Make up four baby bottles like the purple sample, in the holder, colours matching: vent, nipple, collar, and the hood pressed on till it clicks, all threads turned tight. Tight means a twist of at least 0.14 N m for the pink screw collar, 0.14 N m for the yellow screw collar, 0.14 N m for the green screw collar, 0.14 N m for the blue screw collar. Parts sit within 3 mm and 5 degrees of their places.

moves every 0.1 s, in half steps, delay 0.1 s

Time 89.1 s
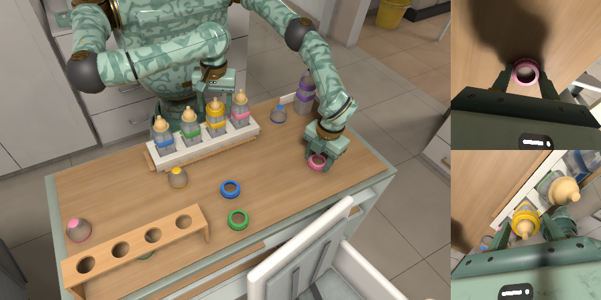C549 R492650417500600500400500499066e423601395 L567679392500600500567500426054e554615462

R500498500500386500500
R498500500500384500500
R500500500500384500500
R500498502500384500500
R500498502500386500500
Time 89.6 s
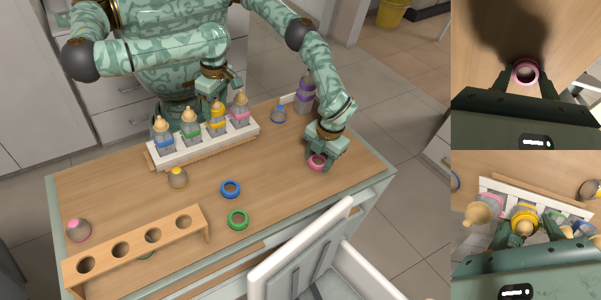C549 R493650417500600500454500411066e423594396 L567679391500600500567500426054e554615462

R500500500500384500500
R500500500500384500500
R498498502502386500500
R498498502502386500500
R500498500500384500500
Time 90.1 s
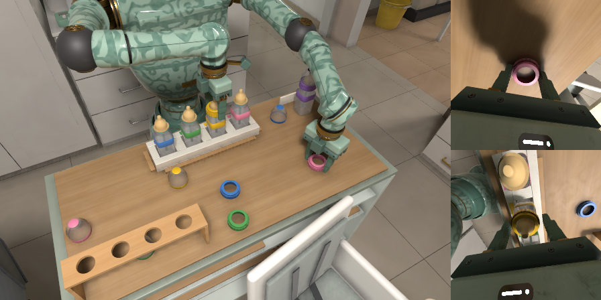C549 R492650417500600500557500418066e423588397 L567679391500600500567500426054e554615462

R500498500500384500500
R500500502500384500500
R500500502500384500500
R498498500500384500500
R500498500500386500500
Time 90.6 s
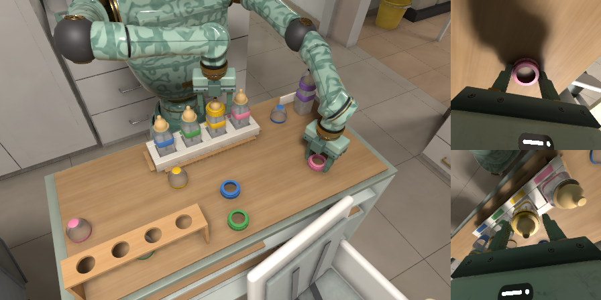C549 R493650417500600500599500513066e423583398 L567679391500600500567500426054e554615462

R500500500500384500500
R500498502500390500500
R498498502500418500500
R498500500500450500485
R500500500500476500500
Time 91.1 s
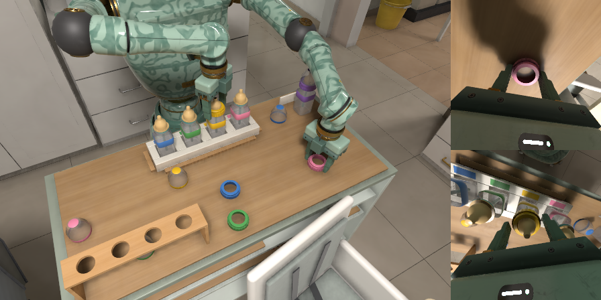C549 R492650417500600500550500587066e423580399 L567679391500600500567500426054e554615462

hold
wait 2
R498498500500500500496
hold
hold
R500500502500534500500e504512497
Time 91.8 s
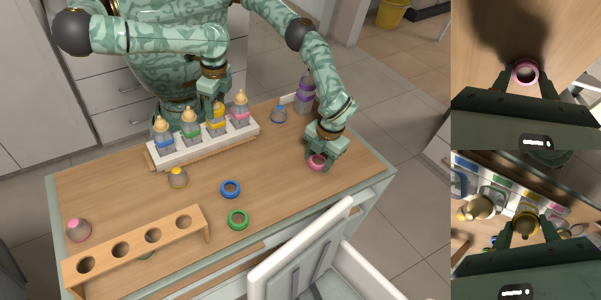C549 R492650417500600500544500590054e423580399 L567679391500600500567500426054e554615462

R500500502500568502500
R500500500500592500500
R498500500498608500500
R498500500498614500500
R500500500498616500500
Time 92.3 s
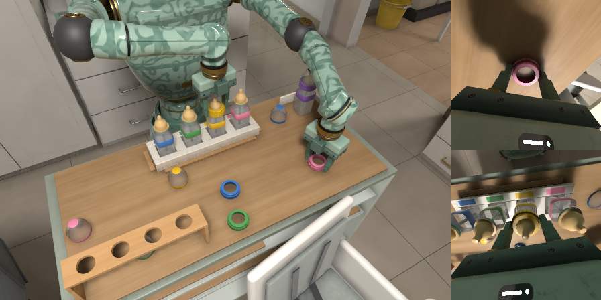C549 R492650417500600500589500545054e423582399 L567679392500600500567500426054e554615462

R500500500500616500500
R500500500500616500500
R500500500498616500500
R500500500498614498500
R500500500498614498500
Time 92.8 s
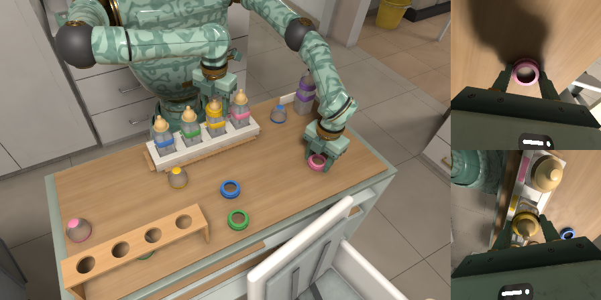C549 R492650417499600500581501441054e423586398 L567679391500600500567500426054e554615462

R500500500498616498500e499526494
R502500500498616498500
R502500500498616498500
R500500498498616500500
R500500498498616500500
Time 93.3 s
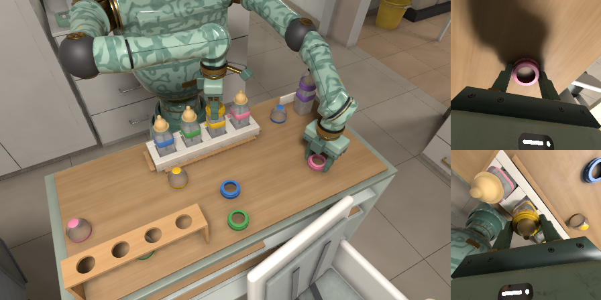C549 R492650417500600501486501401054e423592396 L567679392500600500567500426054e555616462

R500500498498616500500
R500500500498616500500
R498500500498616500500
R498500500498614500500e504530499
R498500500498614502500
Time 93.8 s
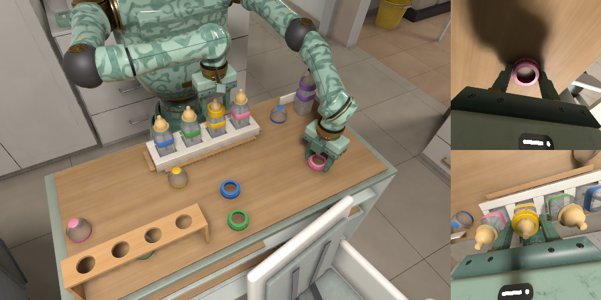C549 R493650417500600500406501467054e423598396 L567679391500600500567500426054e555616462

R500500502500616502500
R500500502500616500500
R500500502500616500500
R500500500500616498500
R500500500498616498500
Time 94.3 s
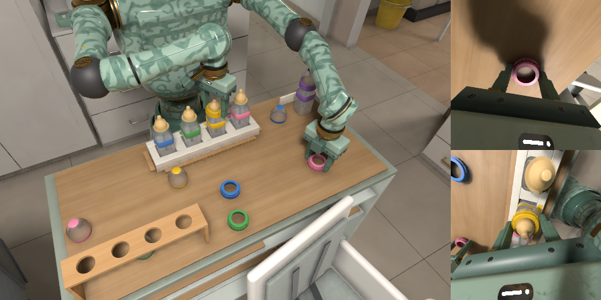C549 R492650417499600500427499568054e424606396 L567679391500600500567500426054e554615462

R502500500498616498500e507538505
R502500500498610498500
R502500500498582498500
R500500500498550500512
R500500500500524500500
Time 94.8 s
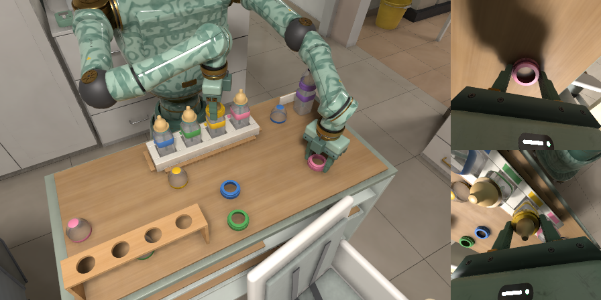C549 R492650417500600500517500599054e425614397 L567679392500600500567500426054e554615462

hold
hold
R500500500498494500500
R500498500498468500500
R498498502500438500500
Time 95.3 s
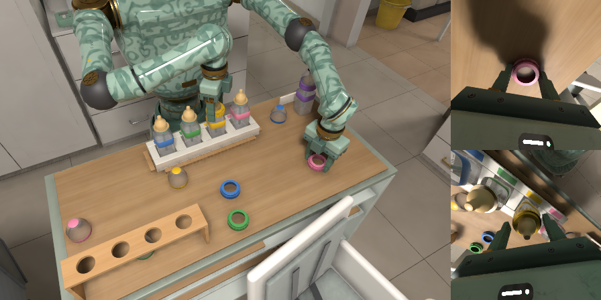C549 R493651417500600500526500597066e425615397 L567679391500600500567500426054e554615462

R498498502502414500500
R498500500500400500500
R500500500500394500500
R500498502500394500500
R500498502500394500500
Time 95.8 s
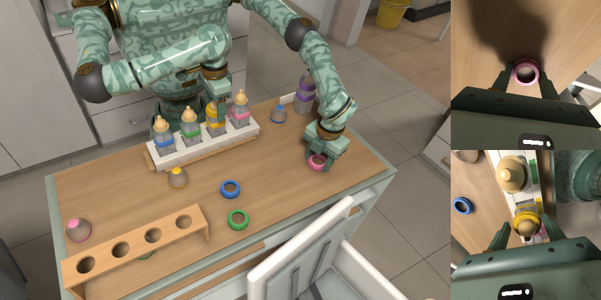C549 R492651417500600500448500585066e424608396 L567679391500600500567500426054e554615462

R498498500500394500500
R498498500502392500500
R500498502502394500500
R500498500500392500500e498482500
R500498500500398500500
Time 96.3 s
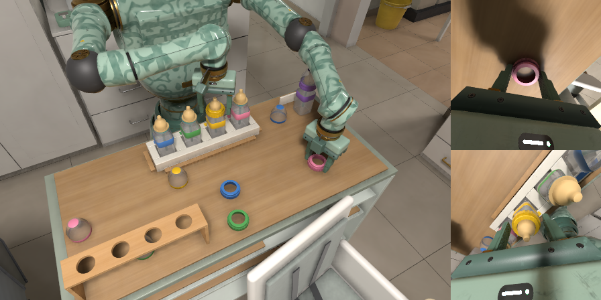C549 R492651417500600500400500502066e423600396 L567679391500600500567500426054e554615462

R500500500500424500500
R500500502500454500484
R498500502500478500500
hold
R500498500
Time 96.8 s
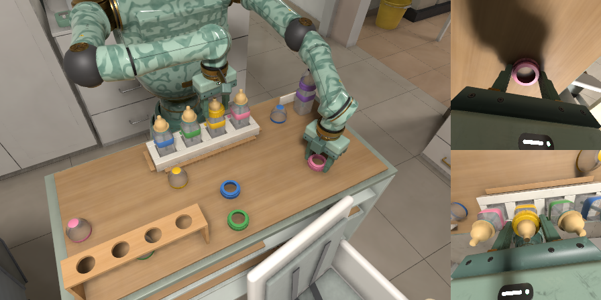C549 R493651417500600500417499444054e423597396 L567679391500600500567500426054e554615462

R500498500500506500500
R500498500500530500500
R498500502500560498500
R498500500500586500500
R500500500500600500500
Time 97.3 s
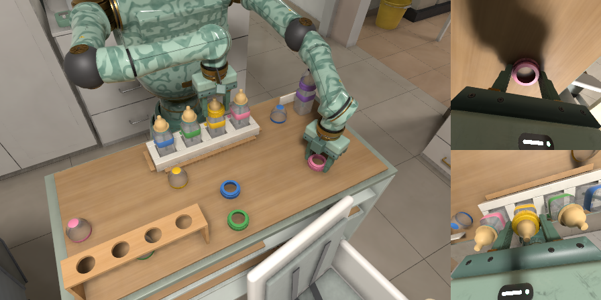C549 R492651417500600500407500465054e423598396 L567679392500600500567500426054e554615462

R500500500498606500500
R500500502498606500500
R500500502500596498500
R502500500500586498500
R502500500500574500500
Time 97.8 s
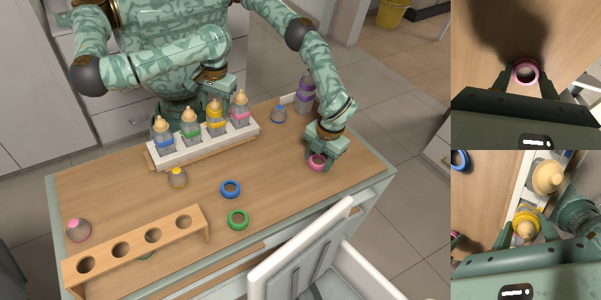C549 R492651417500600500417500555054e424604396 L567679391500600500567500426054e554615462

R502500500498564500500
R502500500498550498500
R502500500500538498504
R502500498500520498500
hold
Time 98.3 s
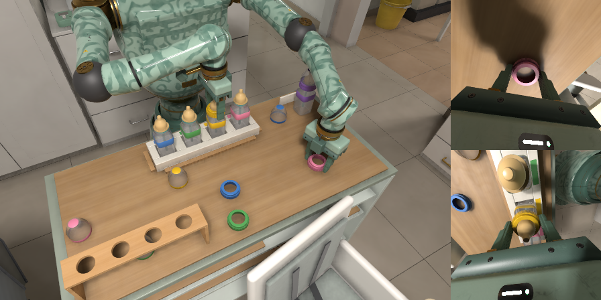C549 R492651417500600500455500589055e424608396 L567679392500600500567500426054e554615462

R502500498498502500500
hold
hold
hold
R502500500500486498500
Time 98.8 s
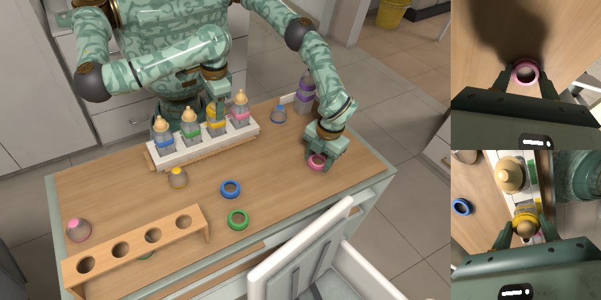C549 R492651417499600500458499591054e424608396 L567679392500600500567500426054e554615462

R502500500500474498500
R500500500498478498500
R500500500498490500512
R500498500500498500500
hold
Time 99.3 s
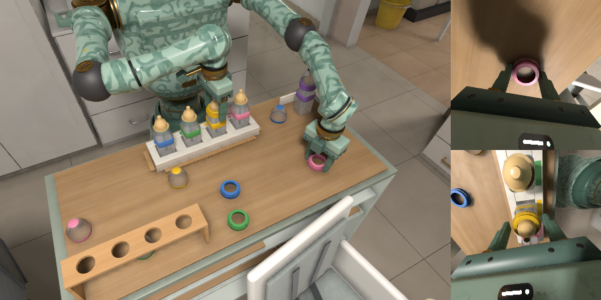C549 R492651417500600500446500584066e424607396 L567679392500600500567500426054e554615462

hold
R500498502
R500482502
R500462500 L500496502
R499432496500498500500e504460501 L498484502
R503414490500494500500e507448503 L496466503500498500500
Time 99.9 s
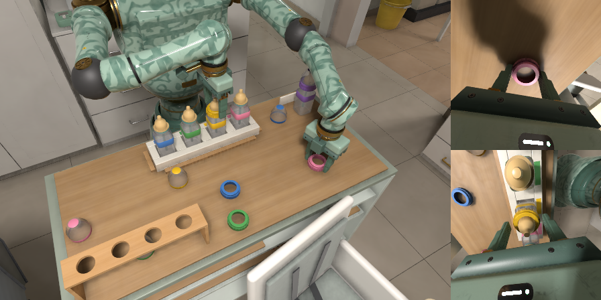C549 R493647417500600500447500585066e424605396 L567679392500600500567500426054e554615462

R510436460500482500500 L487442510500490500500
R518480427500470500504 L474424518500482502500
R522520404500462500500 L450420532500468502500
R523548396500458500500 L428424545502452502500
R525558391498456498500 L417432554502444502500e535442533
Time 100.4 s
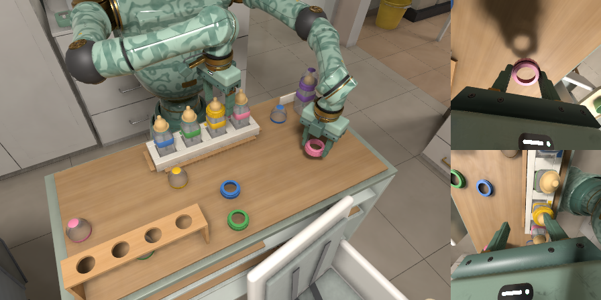C549 R496637402500600501430499572070e425595396 L561663395500600499577499436054e563608468

R527562391498456498503 L411438557502442502500
R527566393498458498500 L409440558502440502500
R524568400498460498500 L411440557503440504500
R517576425498470498500 L409438558503440504500
R510578456498482498500 L409438558502440502500
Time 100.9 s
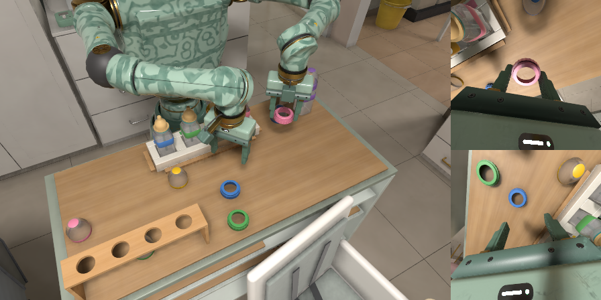C549 R502654373500600501408499539073e435601400 L538646410501600499599499485054e569592475

R505568479 L409438558502440502500
R501548492 L411444555502442502500
R500526500498498500500 L426468547502452502500
L444494534502464502500
L468514519502480502500
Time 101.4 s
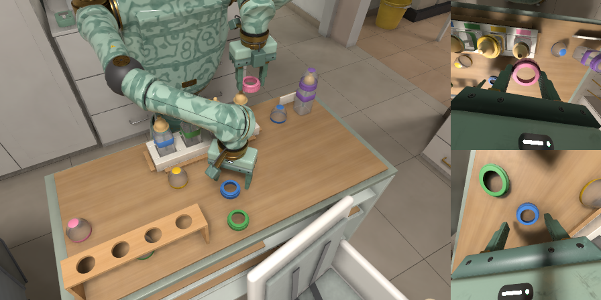C549 R504668367500600501405500531073e440608402 L516633424501600499593500537054e564572478

L487522508500492502500
L496516503
hold
hold
hold
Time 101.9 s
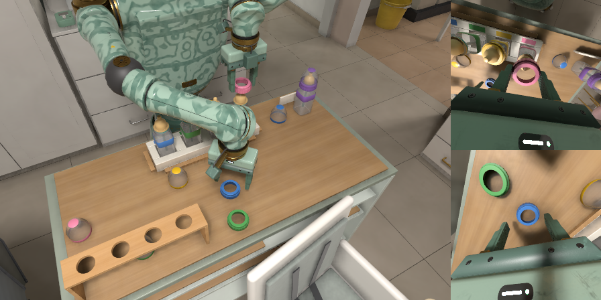C549 R504669367500600500405500531073e440609402 L512636426500600500589500546054e563572477

hold
R498508502 L500508500508500503500
R494520503 L500518498517500508500
R494532501 L499532496522500513500
R494538501 L501540496524500513500
R496532503 L500538498515500508500
